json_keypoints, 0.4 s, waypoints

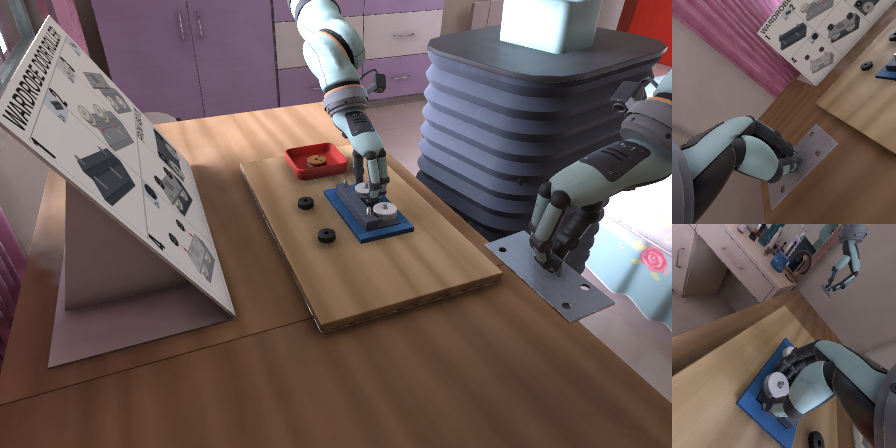R 451 72 39, 0 0 -100, 20 98 0, 36, tips 12 15 105, 20 63 105, 5 63 105. L 485 393 129, 10 -2 -99, -97 22 -10, 0, tips 13 -34 103, 20 -43 105, 5 -43 105. Base. Camera 838 569 392, -46 -69 -55, -83 56 0
{"right": {"points": [450.9, 71.6, 159.1, 445.3, 44.8, 39.0, 456.5, 99.2, 39.2], "thumb": [12.3, 14.8, 104.5], "index": [20.1, 62.9, 105.2], "middle": [4.9, 63.0, 105.1]}, "left": {"points": [473.4, 396.2, 248.1, 475.7, 395.7, 127.7, 495.1, 391.2, 129.8], "thumb": [12.8, -34.0, 103.2], "index": [19.7, -43.4, 104.9], "middle": [5.3, -43.3, 104.9]}, "base": [0.0, 0.0, 0.000]}

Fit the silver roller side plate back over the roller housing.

{"right": {"points": [451.3, 71.2, 178.7, 444.2, 40.6, 58.6, 457.8, 102.9, 58.8], "thumb": [12.4, 10.7, 104.5], "index": [20.1, 68.1, 105.2], "middle": [4.9, 68.2, 105.1]}, "left": {"points": [472.9, 386.5, 248.1, 475.1, 385.8, 127.7, 494.6, 381.6, 129.8], "thumb": [18.8, -73.2, 75.1], "index": [12.0, -15.6, 84.9], "middle": [2.2, -18.5, 85.0]}, "base": [0.2, 0.0, 0.000]}
